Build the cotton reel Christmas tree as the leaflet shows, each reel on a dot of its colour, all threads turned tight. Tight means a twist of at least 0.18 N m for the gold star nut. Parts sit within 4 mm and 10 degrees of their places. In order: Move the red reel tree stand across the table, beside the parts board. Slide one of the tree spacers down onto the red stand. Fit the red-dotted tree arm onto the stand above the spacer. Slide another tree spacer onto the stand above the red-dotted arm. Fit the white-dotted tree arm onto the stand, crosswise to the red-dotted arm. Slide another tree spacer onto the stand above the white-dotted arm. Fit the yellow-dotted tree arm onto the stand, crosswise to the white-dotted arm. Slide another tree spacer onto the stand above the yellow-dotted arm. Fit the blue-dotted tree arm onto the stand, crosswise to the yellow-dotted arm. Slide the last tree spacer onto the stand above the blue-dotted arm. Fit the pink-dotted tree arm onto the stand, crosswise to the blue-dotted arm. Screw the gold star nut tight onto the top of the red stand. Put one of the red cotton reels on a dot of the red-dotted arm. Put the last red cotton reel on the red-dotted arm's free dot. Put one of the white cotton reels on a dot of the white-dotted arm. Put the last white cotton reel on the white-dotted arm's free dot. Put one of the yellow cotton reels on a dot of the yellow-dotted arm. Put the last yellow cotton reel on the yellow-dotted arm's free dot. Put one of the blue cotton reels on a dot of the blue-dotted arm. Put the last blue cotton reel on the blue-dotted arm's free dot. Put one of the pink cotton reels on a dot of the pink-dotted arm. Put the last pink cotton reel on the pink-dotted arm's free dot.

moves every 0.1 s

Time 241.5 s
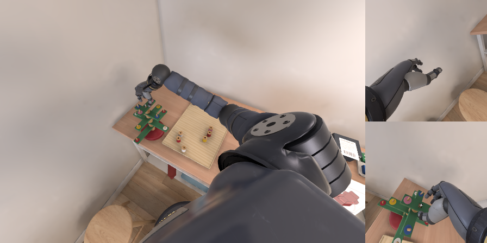C553 R449628376493600495417497556026t515518624i515576626m507543574r490540566l478539559e543604336 L373630223483597520563526427034t571434602i520371610m504399627r486427619l475449595e405540133 E460554

Lt485462472i506487489r497433484l485430493
Lt491485488i503497498m500485488r500477485l493472489
Lt498502502i498512512m500506505r500494494l498493494
Lt497518512i491543527m499554519r501526514l500510506
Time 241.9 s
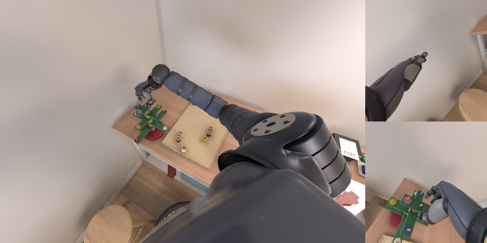C553 R449628376493600495417497556026t515518624i515576626m507543574r490540566l478539559e543604336 L373630223483597520563526427028t560398575i525360602m504351607r483361603l458385593e405540133 E460554

Lt486532514i491574527m500596498r504577509l509546510
Lt473543506i495574514m502590463r507595473l518574486
Lt469542494i499550501m503551454r506569452l517564466
Lt477529492i500521497r503525456l513529459
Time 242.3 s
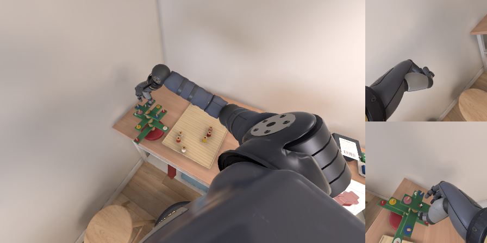C553 R449628376493600495417497556026t515518624i515576626m507543574r490540566l478539559e543604336 L373630223483597520563526427000t534440586i516441627m506454587r489457586l473457584e405540133 E460554

Lt489514496i500506499l506504477
Lt496505498i500503499m500501498r500500493
R502499500t500505501i500495500 Lt498502499m500501498l500500497
R508495501t500510501 Lm501501498
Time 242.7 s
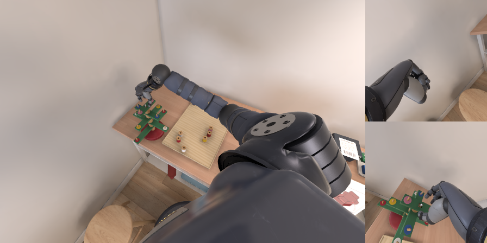C553 R449628376493600495417497556025t515519624i515575626m507543574r490540566l478539559e543604336 L373630223483597520563526427000t523455581i517448625m506457579r490460567l478461561e406540133 E460554

R518491502t500506500i500494500e513498499 Li500499501m501501498
R534492504t500505500i500494500 Lm500500498
R547496504500501499500t500501500i500497500 Li500503500m500499497
R555499505t500509498i501492498r500500499l500500499 Li501505499
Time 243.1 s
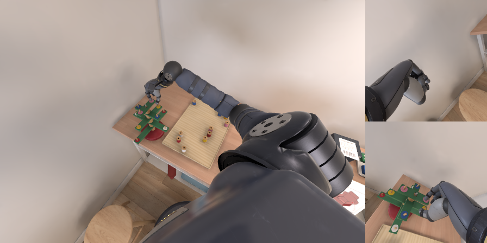C553 R460626377493600495417497556014t516526625i515568626m507543574r490540566l478539559e555603335 L374630223484597520563526427000t521456581i517447626m506457576r490460566l478461560e406540133 E460554

R558502506500501499500t500502499i500497499r500501500l501500500
R558505507t500509498i501490498m500500499r500500498l500501499
R557507507500501499500t499498501i499503501m499500501r500500501l500500501
R556508507t500505499i500496499m500500499r500500499l500500499
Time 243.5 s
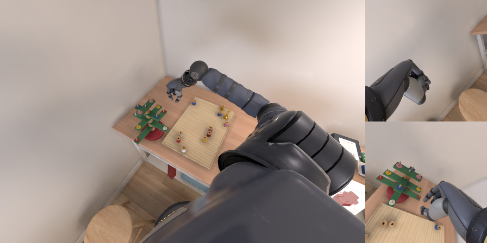C553 R488627381495600495418498558004t516533623i516561624m507543573r490540565l478539559e578596329 L373630223483597520563526427000t521456581i518452625m506457574r490460566l478461560e405540133 E460554

R556510507501501499500t500495501i499505501m500500501r500500501l500500501e540481480
R556513508501502499500e534485478
R555515509500502498500e529488477
R555514510500503498500
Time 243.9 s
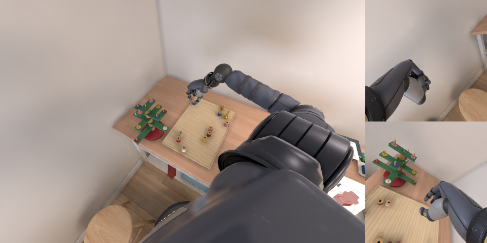C553 R510631384495600497420498559009t515530624i515565625m507543574r490540566l478539560e594588320 L373630223483597520563526427000t521456581i518452625m506457574r490460566l478461560e405540133 E460554

R555515510501503498500
R555518509501503498500
R553521508501502498500
R550526508501502498500
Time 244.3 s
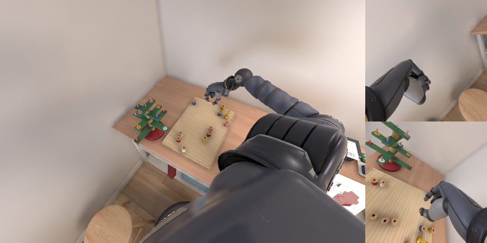C553 R537640389498600498422499563011t515528624i515565625m507543574r490540566l478539560e601589310 L373630223483597520563526427000t521456581i518452625m506457574r490460566l478461560e405540133 E460554

R547531509
R545535509500501498500
R543537508500501498500
R540538508501501499500
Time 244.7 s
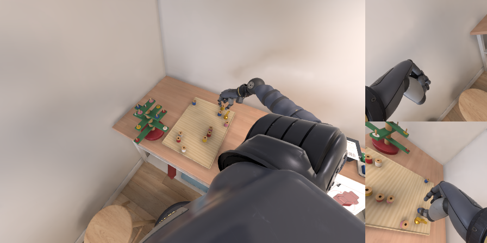C553 R558655393500600499424501565011t515528624i515565625m507543574r490540566l478539560e600593306 L373630223483597520563526427000t521456581i518452625m506457574r490460566l478461560e405540133 E460554

R535535507501501499500
R525528505
R514519502
R506509501
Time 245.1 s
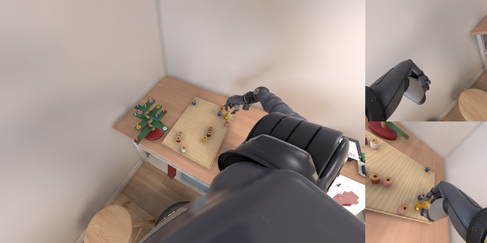C553 R569667395500600499424500565011t515528624i515565625m507543574r490540566l478539560e595598307 L373630223483597520563526427000t521456581i518452625m506457574r490460566l478461560e405540133 E460554

hold
hold
hold
hold
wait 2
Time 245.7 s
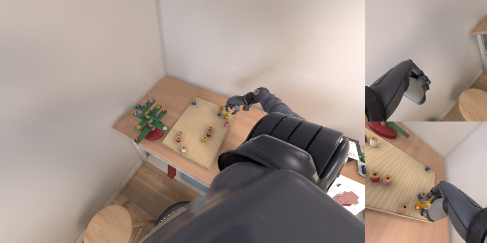C553 R570668396500600499424501565011t515528624i515565625m507543574r490540566l478539560e595598307 L373630223483597520563526427000t521456581i518452625m506457574r490460566l478461560e405540133 E460554

R499505506
R499512511500501500500
R500517513
R500520512501500500500
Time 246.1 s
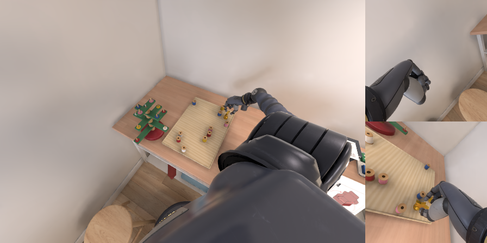C553 R570673400500600499425501566011t515528624i515565625m507543574r490540566l478539560e591600312 L373630223483597520563526427000t521456581i518452625m506457574r490460566l478461560e405540133 E460554

R499517507
R499513502
R501506500
hold
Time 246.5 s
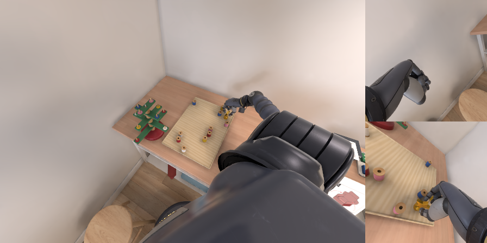C553 R569679401500600500425500566011t515528624i515565625m507543574r490540566l478539560e586603315 L373630223483597520563526427000t521456581i518452625m506457574r490460566l478461560e405540133 E460554

R500500500
hold
Rt500504500i500497500
Rt499505500i500496500
Ri500496500
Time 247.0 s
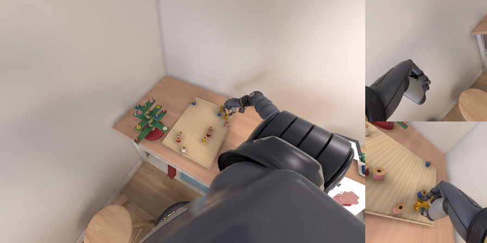C553 R569679401500600500425500566007t515531624i515563625m507543574r490540566l478539560e586603314 L373630223483597520563526427000t521456581i518452625m506457574r490460566l478461560e405540133 E460554

Rt500504500i501496500
Rt500504500i500496500
Rt500504500i500496500
Rt500504500i500496500
